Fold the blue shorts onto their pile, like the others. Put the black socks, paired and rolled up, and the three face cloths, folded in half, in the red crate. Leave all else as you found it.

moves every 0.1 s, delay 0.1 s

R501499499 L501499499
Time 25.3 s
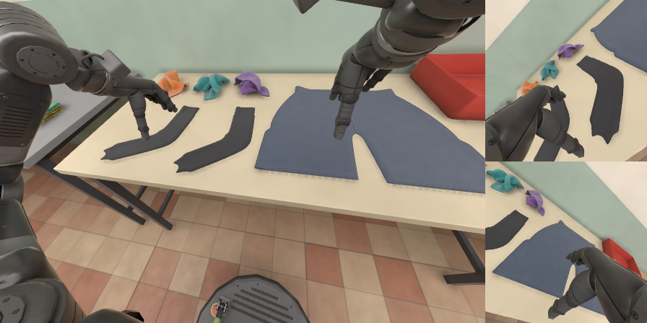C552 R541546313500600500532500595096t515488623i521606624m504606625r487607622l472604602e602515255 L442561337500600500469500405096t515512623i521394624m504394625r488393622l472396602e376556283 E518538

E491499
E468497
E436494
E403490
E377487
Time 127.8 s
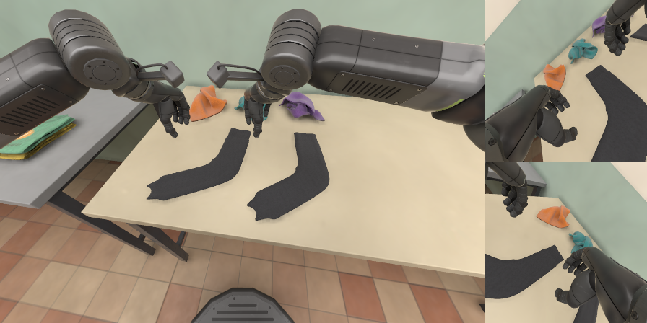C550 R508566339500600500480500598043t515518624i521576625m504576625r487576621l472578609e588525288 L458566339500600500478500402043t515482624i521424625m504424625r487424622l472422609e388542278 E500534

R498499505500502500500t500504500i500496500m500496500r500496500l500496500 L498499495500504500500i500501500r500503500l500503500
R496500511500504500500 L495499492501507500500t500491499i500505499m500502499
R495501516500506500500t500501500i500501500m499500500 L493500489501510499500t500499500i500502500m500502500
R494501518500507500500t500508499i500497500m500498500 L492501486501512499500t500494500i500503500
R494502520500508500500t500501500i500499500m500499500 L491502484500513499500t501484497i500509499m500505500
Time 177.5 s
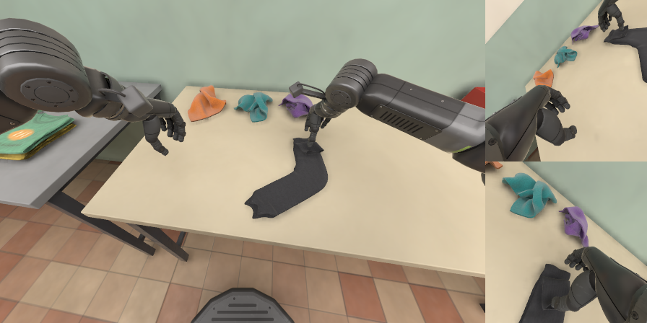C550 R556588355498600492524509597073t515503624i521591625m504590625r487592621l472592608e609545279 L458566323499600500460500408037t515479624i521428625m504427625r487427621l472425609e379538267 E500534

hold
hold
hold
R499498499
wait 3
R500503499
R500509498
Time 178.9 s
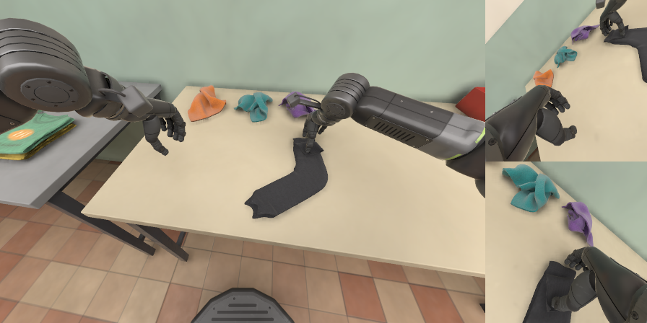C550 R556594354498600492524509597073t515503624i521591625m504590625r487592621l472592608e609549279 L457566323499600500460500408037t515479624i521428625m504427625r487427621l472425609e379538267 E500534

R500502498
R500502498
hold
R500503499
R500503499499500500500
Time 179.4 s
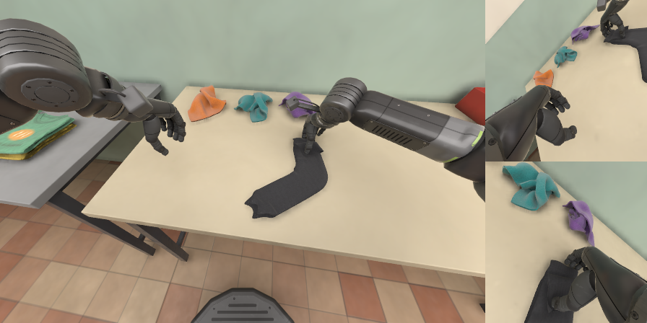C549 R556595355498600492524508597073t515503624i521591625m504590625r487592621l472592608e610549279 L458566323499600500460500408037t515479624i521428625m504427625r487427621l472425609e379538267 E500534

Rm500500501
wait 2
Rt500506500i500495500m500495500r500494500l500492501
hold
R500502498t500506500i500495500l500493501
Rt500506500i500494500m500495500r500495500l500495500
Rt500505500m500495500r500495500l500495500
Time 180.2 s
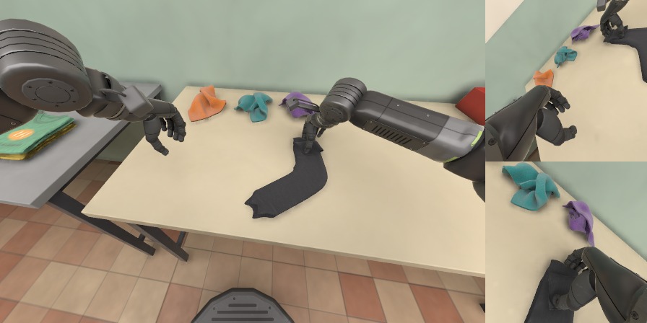C550 R556595354498600492524508597064t515508624i521588625m504586625r487585621l472583609e609549279 L458566323499600500460500408037t515479624i521428625m504427625r487427621l472425609e379538267 E500534

Rt500505500i500494500m500495500r500495500
Rt500505500i500494500m500495500r500495500l500496500
Rt500505500i500494500m500495500r500495500l500495500
Ri500494500m500495500r500495500l500495500
Rt500504500i500494500m500496500r500495500l500495500
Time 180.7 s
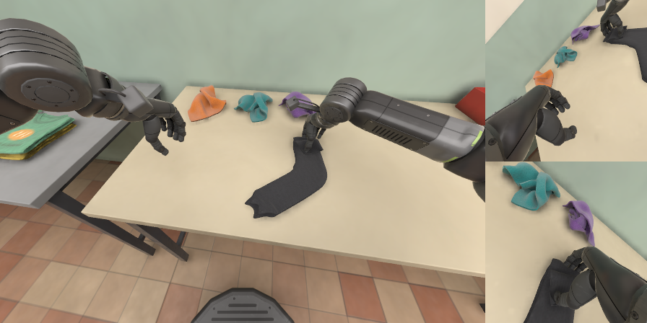C549 R556595354498600492524508597050t515514624i521582625m504577625r487577621l472575609e609549279 L458566323499600500460500408037t515479624i521428625m504427625r487427621l472425609e379538267 E500534

Rt500504500m500496500r500495500l500495500
Rt500504500i500495500m500496500r500495500l500495500
Rt500505500i500495500m500496500r500495500l500495500
Rm500496500r500495500l500495500
Rt500505500i500496500m500496500r500495500l500495500
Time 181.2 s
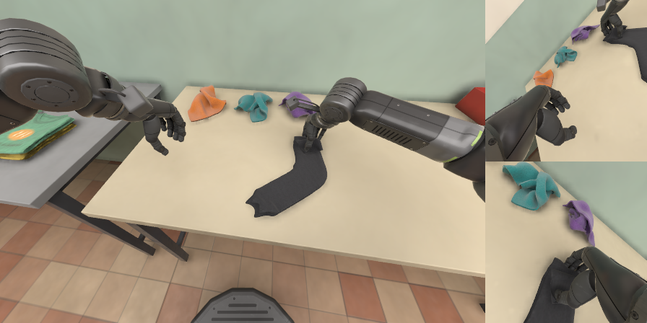C549 R556595354498600492524509597041t515518624i521576625m504572625r487570621l472568609e609549279 L458566323499600500460500408037t515479624i521428625m504427625r487427621l472425609e379538267 E500534

R501502499t500505500i500496500m500496500r500495500l500495500
Rt500505500i500496500m500496500r500495500l500495500
Rt500505500i500496500m500496500r500495500l500495500
Rt500506500i500496500m500496500r500495500l500495500
R500502499t500506500i500496500m500496500r500495500l500495500
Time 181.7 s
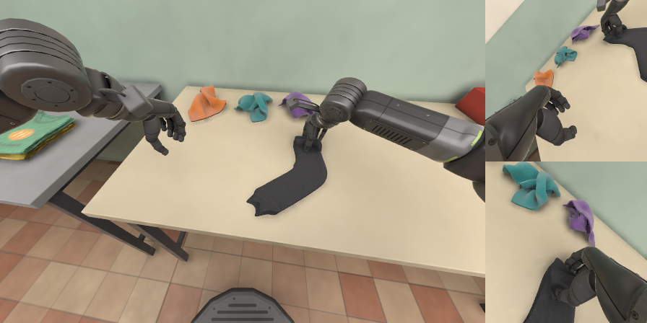C549 R556595354498600491524509597031t515522625i521571625m504565625r487562621l472560609e609549279 L458566323499600500460500408037t515479624i521428625m504427625r487427621l472425609e379538267 E500534

Rt500507499i500496500m500496500r500495500l500495500
Rt500507499i500496500m500496500r500495500l500494500
Rt501507499i500496500m500496500r500495500l501494500
Rt501506500i500496500m500496500r500495500l501494500
Ri500496500m500496500r500495500l501495500
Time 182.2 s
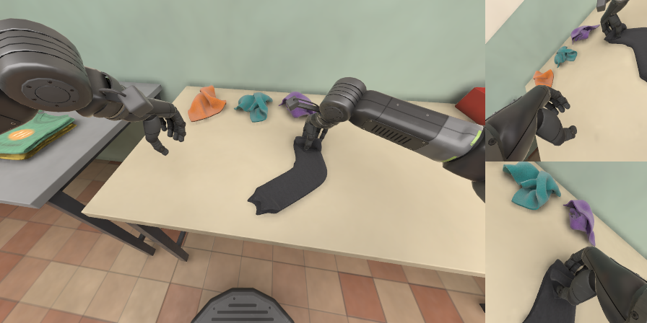C549 R556595354498600491524509597021t514526624i521565625m504560625r487555622l472552609e609549280 L458566323499600500460500408037t515479624i521428625m504427625r487427621l472425609e379538267 E500534

Rt501506500i500496500m500496500r500495500
Rt501501500i500496500m500495500r500495500
Ri500496500m500495500r500495500
Ri500496500m500495500
Ri500496500m500495500
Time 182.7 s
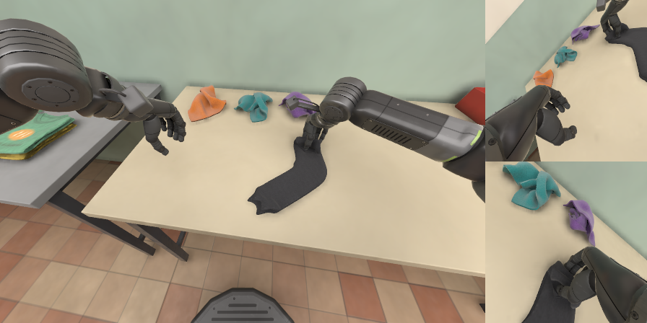C549 R556595354498600491524509597015t515526625i521559625m504553626r487548622l473549609e609549279 L458566323499600500460500408037t515479624i521428625m504427625r487427621l472425609e379538267 E500534

Ri500495500m500495500
Ri500495500m500494500
R501502499i500495500
Ri500494500
Ri500494500
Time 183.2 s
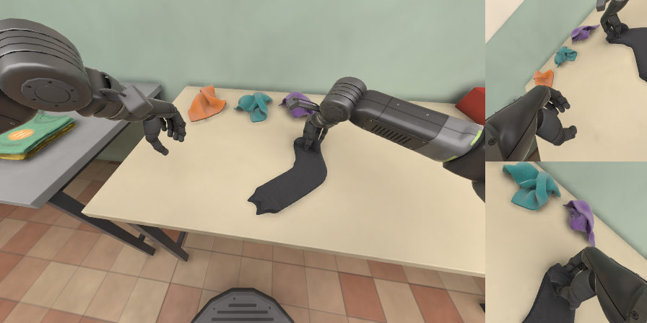C549 R556595354498600491524509597011t515525625i521554626m504549627r487547622l473549609e609549279 L458566323499600500460500408037t515479624i521428625m504427625r487427621l472425609e379538267 E500534

Ri500493499
R500502498t501513498m500496498
R500502497t502526493i499490496m500493496
R500502495t504537486i498485492m501490494
R500502495t505539484i498483491m502489493
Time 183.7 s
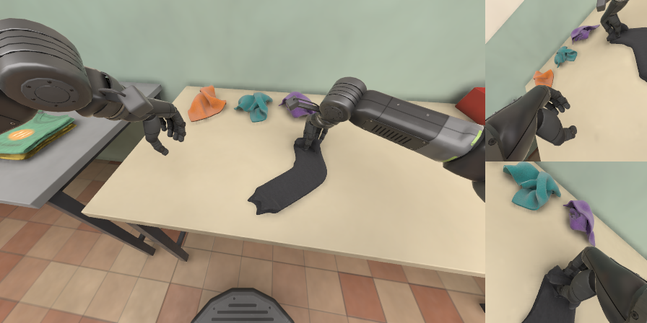C549 R556595354498600491524509597004t514530624i522549625m504549626r487548622l473549609e610549279 L458566323499600500460500408037t515479624i521428625m504427625r487427621l472425609e379538267 E500534

R500502496
R500502496i497482491
R500501495
R500502495i497480491
R500502495
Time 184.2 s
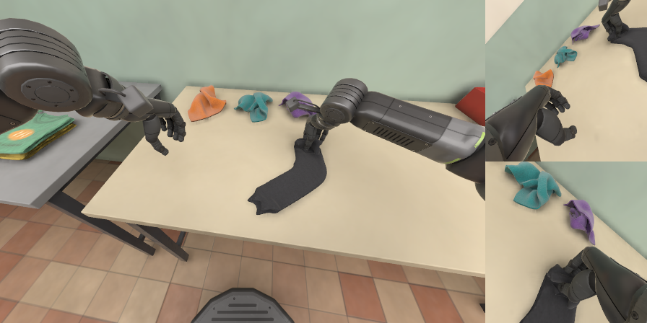C550 R556595352498600491524509597004t514532624i521551626m502549626r487548622l473549609e610549279 L458566323499600500460500408037t515479624i521428625m504427625r487427621l472425609e379538267 E500534

R499502495t505536484
R499502495t505537484i497480490
R499502495i496480490
R500502495
R500502496i497479490
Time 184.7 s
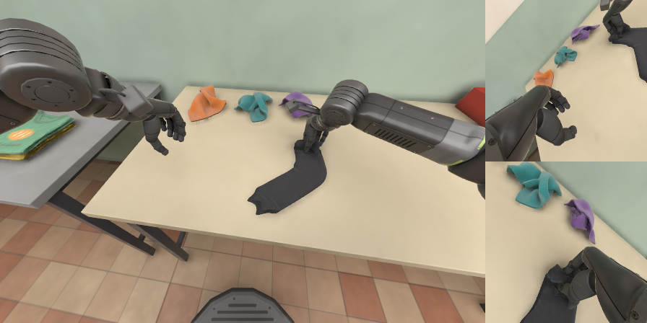C549 R555595351498600492524509597003t514532624i522550626m501550627r487548622l473549609e611549278 L458566323499600500460500408037t515479624i521428625m504427625r487427621l472425609e379538267 E500534

R500502496
R499502495
R499502495
R500501495
R500502495
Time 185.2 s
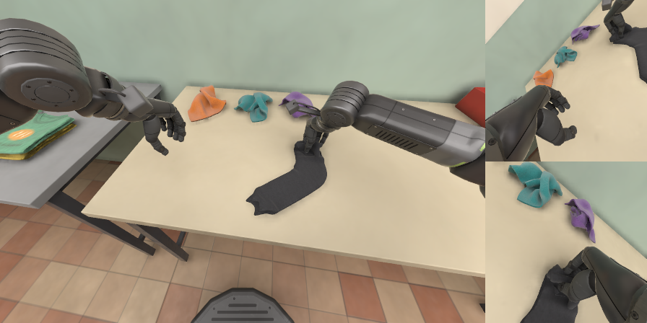C549 R555595349498600491524509597004t514532624i522550626m501550627r487548622l473549609e611549278 L458566323499600500460500408037t515479624i521428625m504427625r487427621l472425609e379538267 E500534

R500502495
R499501495
R499502495
R499502496
R500501496
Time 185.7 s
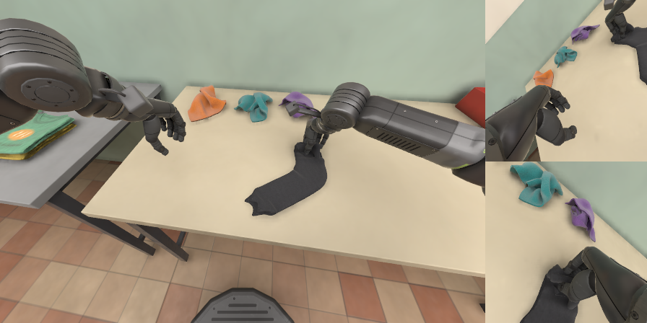C549 R555595348498600492524509597004t514532624i522550626m501550627r487548622l473549609e612550277 L458566323499600500460500408037t515479624i521428625m504427625r487427621l472425609e379538267 E500534

R500502496
hold
hold
R500501498
R500502498
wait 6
R500501498504500499500
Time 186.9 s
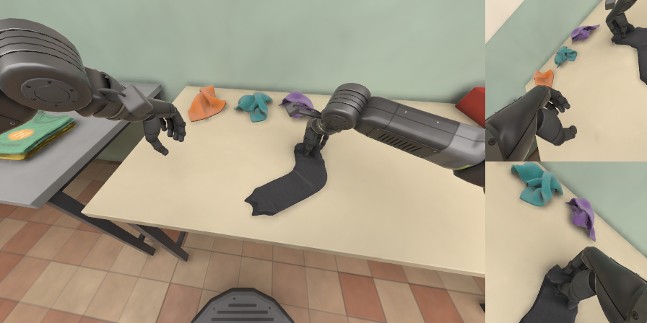C549 R555595347498600491524509597004t514532624i522550626m502550627r487548622l473549609e612550277 L458566323499600500460500408037t515479624i521428625m504427625r487427621l472425609e379538267 E500534

R500500497508500498500
R499499496511500497500
R500499496512501497500
R500498496514501496500
R499498496516500496500
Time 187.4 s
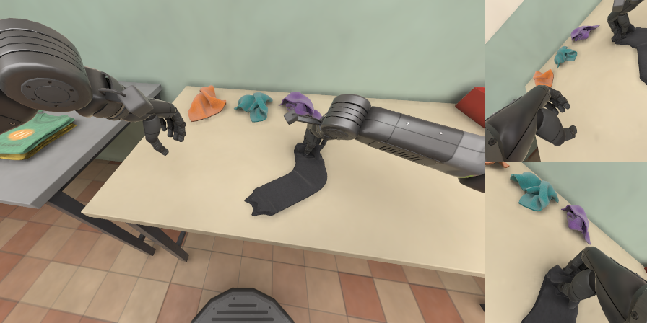C549 R554594347502600508524492597004t514532624i522551626m501550627r487548622l473549609e614551274 L458566323499600500460500408037t515479624i521428625m504427625r487427621l472425609e379538267 E500534

R499498495518500496500
R500498495518500496500m504487493
R499498495519500495500e504507496
R499498495519500495500m504487493e503507497
R499499495518500496500e501509498
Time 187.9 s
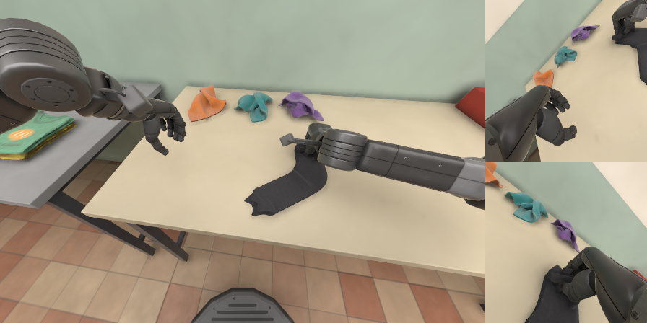C549 R554593346511591541522458588003t514532624i522551626m501550627r487548622l473549609e617554272 L457566323499600500460500408037t515479624i521428625m504427625r487427621l472425609e379538267 E500534

R500499496517500496500
R499498496516500496500
R499499496515500497500
R499499496513500497500
R500499497510500498500
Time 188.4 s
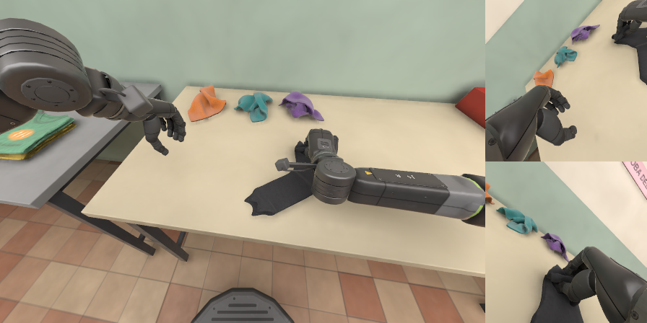C549 R554592345516576563518435574003t514533624i522551626m501551627r487548622l473549609e617560271 L458566323499600500460500408037t515479624i521428625m504427625r487427621l472425609e379538267 E500534

R499499498506500499500
hold
hold
hold
Rt505532486i497482491m504489493r500501500l499502500
R501498500t503517494i499497499m503500497r500507500l498510501
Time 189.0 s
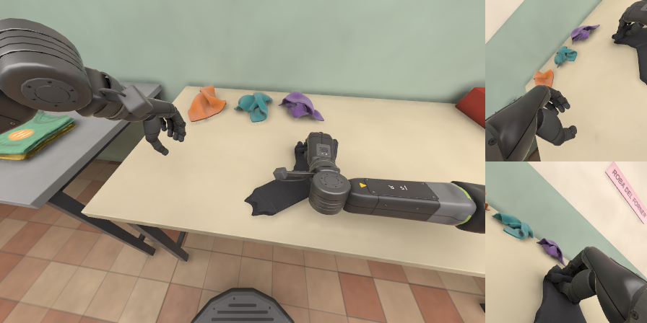C549 R554592345517572567517431570003t514533624i522551626m501551627r487548622l473549609e616561271 L458566323499600500460500408037t515479624i521428625m504427625r487427621l472425609e379538267 E500534

R501497500499500500500t501499499i499511499m501508497r499517500l498517501
Rt500492500i499515499m499513499r500518500l501516500
R500497499t500489501i498510498m500513499r501514500l501513499
Rt500490501i499512499m501512500l501508499
R500497499499500500500t500496501i500505500m500505500
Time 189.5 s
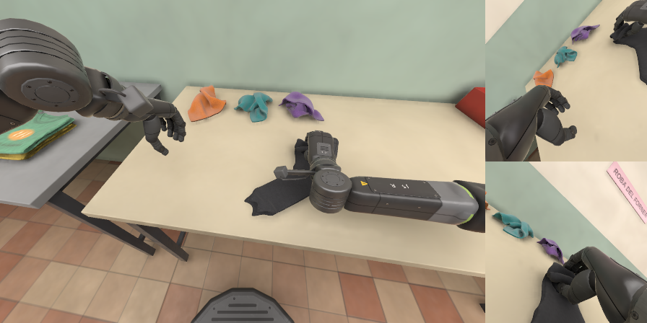C549 R554591345517573566517432571026t515525624i520566625m504567625r488568622l472569609e617561271 L458566323499600500460500408037t515479624i521428625m504427625r487427621l472425609e379538267 E500534

R501498500i501502500
R501498500m500499500
R501498499499500500500
R499498496498500501500
R498499494497500501500t500501500
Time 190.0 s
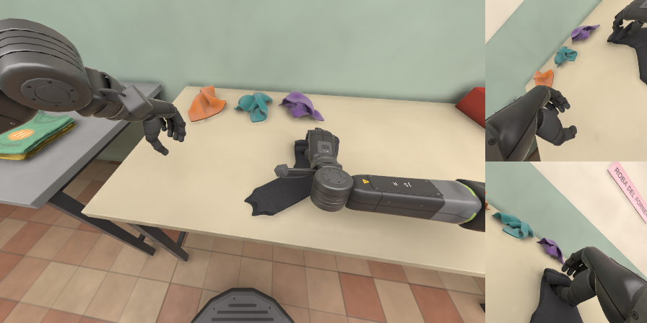C549 R554590345517574565518433572029t515524625i521568625m504569626r488569622l472571609e617560271 L457566323499600500460500408037t515479624i521428625m504427625r487427621l472425609e379538267 E500534

R498499491495500501500e501494500
R498499490495499501500
R498499488494500501500
R497500487493500502500
R497499488493500502500
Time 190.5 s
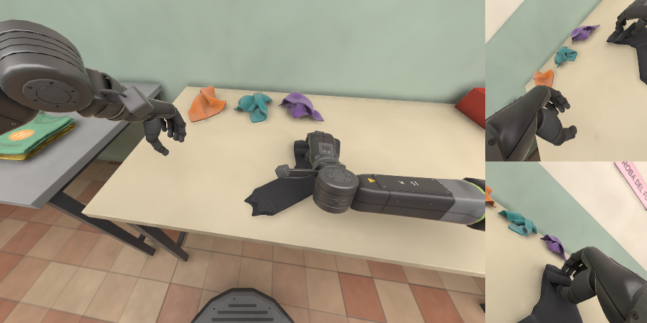C549 R553591340515580558519440578028t515526625i521568625m504568625r488569622l472571609e617558271 L458566323499600500460500408037t515479624i521428625m504427625r487427621l472425609e379538267 E500534

R497499488492500502500
R497499487492500502500
R497499487493500502500
R498500488493500501500
R498499489494500501500
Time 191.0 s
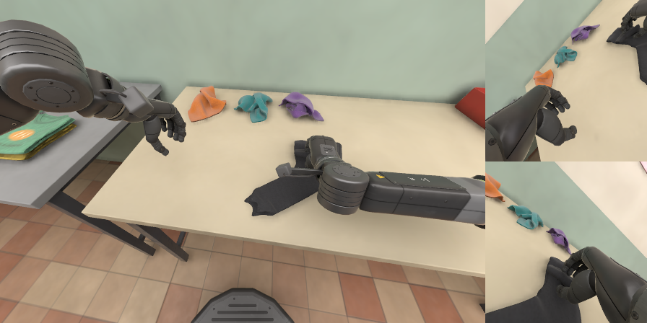C549 R551592333511588545521453586028t515526625i521568625m504568625r488569622l472571609e618557270 L457566323499600500460500408037t515479624i521428625m504427625r487427621l472425609e379538267 E500534

R498499491495500501500
R499499493496500501500
R499499496497500501500
hold
hold
